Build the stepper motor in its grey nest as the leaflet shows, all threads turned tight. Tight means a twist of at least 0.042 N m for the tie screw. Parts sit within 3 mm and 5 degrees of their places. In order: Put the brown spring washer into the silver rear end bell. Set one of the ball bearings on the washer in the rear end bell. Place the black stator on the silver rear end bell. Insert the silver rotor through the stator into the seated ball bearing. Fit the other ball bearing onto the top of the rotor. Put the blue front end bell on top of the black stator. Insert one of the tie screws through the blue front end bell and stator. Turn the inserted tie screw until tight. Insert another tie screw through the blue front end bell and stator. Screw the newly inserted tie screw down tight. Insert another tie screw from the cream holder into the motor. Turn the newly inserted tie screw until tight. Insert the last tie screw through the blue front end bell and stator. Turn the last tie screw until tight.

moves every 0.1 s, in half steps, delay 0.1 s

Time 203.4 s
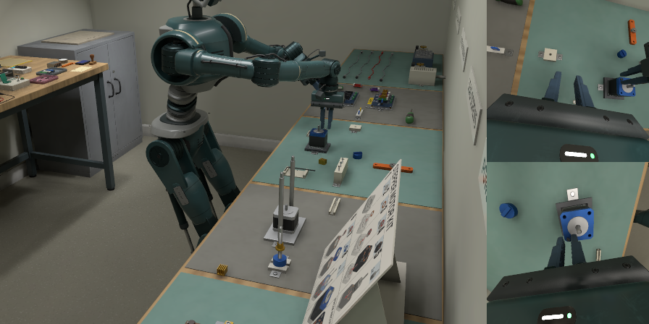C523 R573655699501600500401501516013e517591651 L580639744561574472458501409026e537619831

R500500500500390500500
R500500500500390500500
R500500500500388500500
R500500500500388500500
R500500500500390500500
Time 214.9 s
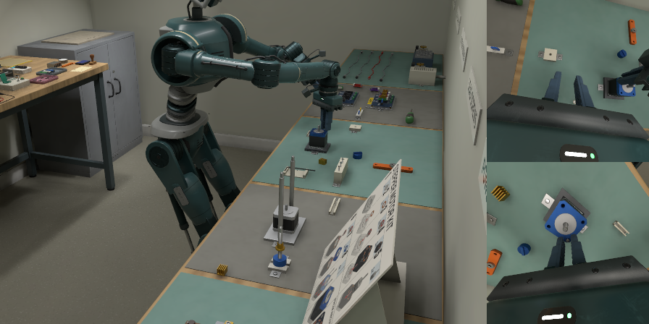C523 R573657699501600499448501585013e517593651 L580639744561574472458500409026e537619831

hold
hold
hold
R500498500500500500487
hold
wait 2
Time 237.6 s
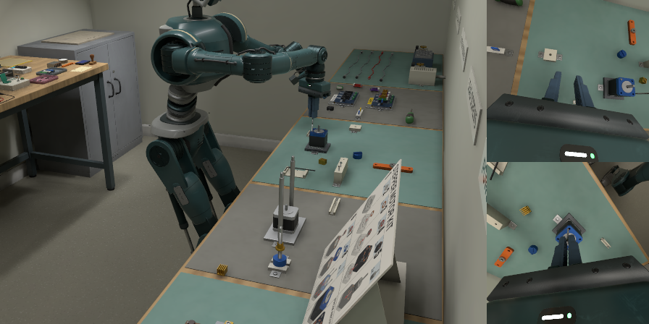C523 R560643692500600499437501578005e510584637 L580639744561574472458501409026e536618831

R501498503
hold
hold
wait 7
R500502500
R499502502497500501500
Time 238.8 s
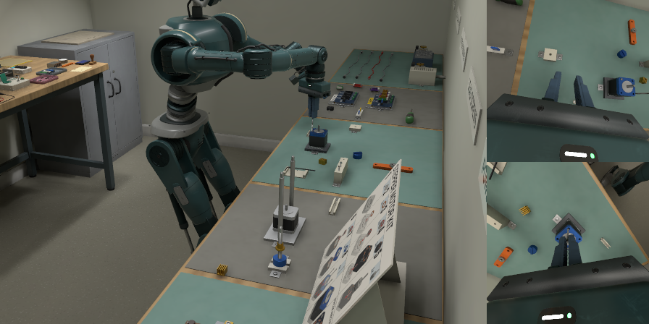C523 R560643693500600499437501578005e510582638 L580639744561574472458501409026e536618831

R499502502
hold
R499502502
hold
R500504500
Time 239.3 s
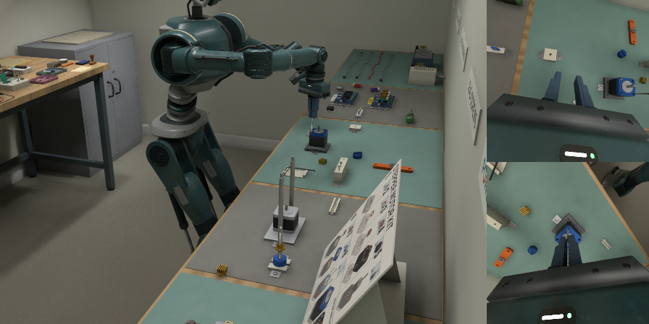C523 R560644693500600498437501578005e510582638 L580639744561574472458501409026e536618831

R500508500
R500512500
R500516500
R500520500
R500524500
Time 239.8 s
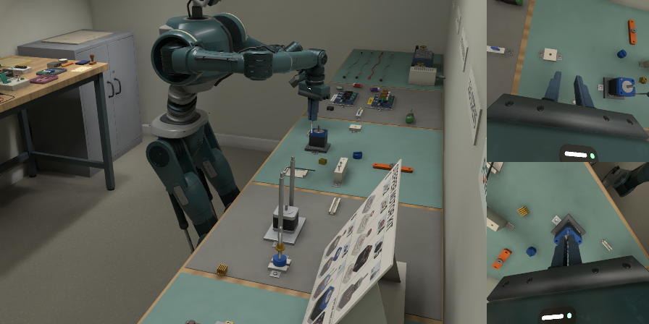C523 R560646693500600498437501578005e510583638 L580639744561574472458500409026e536618831

R500526500
R500526500
R500526500e501502503
R500524500e503506503
R500520500e503510503
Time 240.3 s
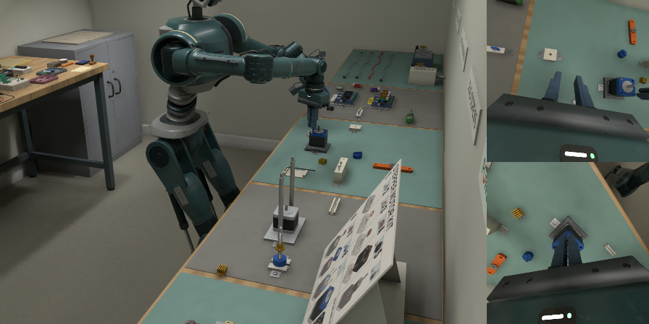C523 R560653693500600498437501578005e511586639 L580639744561574472458501409026e537619831

R500516500
R500514500
R501508498
R501506498
hold
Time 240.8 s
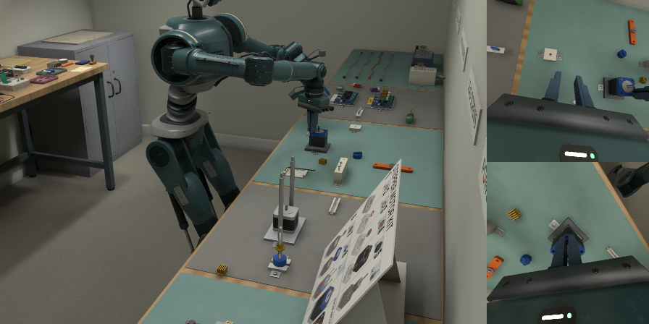C523 R560657693500600498437501578005e511588639 L580639744561574472458500409026e537619831

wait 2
R500500500501508498500
R500500500501546498500
R500500500501588498500
R500500500501610498500
R500500500501614498500
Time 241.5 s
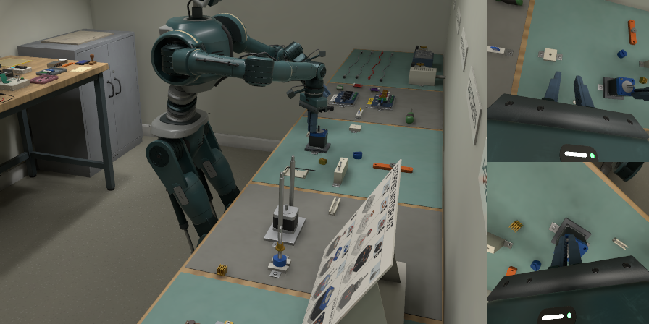C523 R560657693501600499465501594005e511588639 L580639744561574472458501409026e537619831

R500500500501614498500
R500500500500614500500
R500500500500614500500e502496501
R502500501501614498500
R502500501501614498500
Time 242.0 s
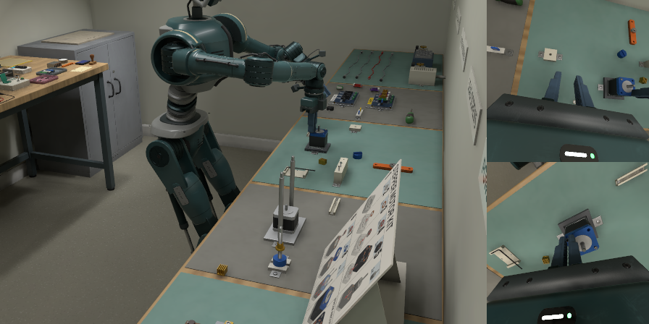C523 R560657693500600499563501578005e511588639 L580639744561574472458501409026e537619831

R502500501501614498500
R502500501501616498500
R502500501501614498500e501496498
R502500501501614498500
R502500501501614498500
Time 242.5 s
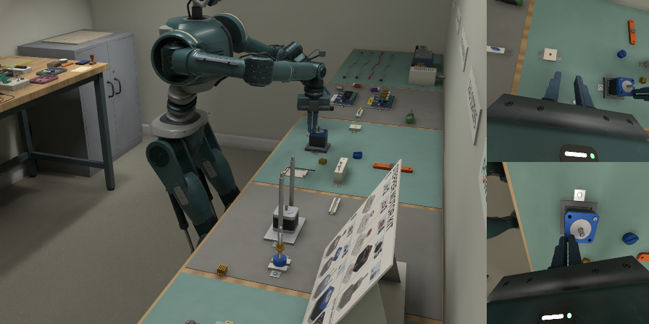C523 R560657693500600499599500485005e511587639 L580639744561574472458501409026e537619831

R502500501501616498500
R502500501501614498500
R502500501501614498500e502492501 Le502500501
R502500501501614498500
R502500501500614500500
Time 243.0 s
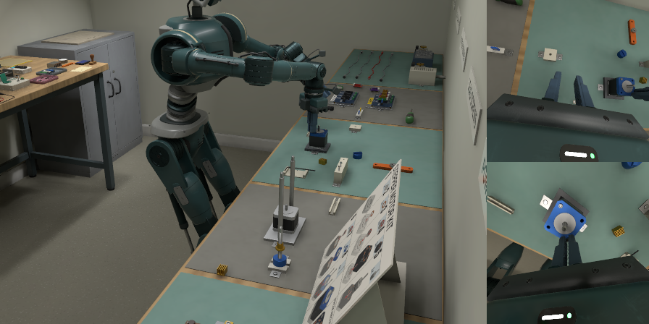C523 R560657693500600499538499407005e511587639 L580639744561574472458501409026e537618831

R502500501500614500500
R502500501499616497500
R502500501499616497500
R502500501501614498500
R502500501500614500500
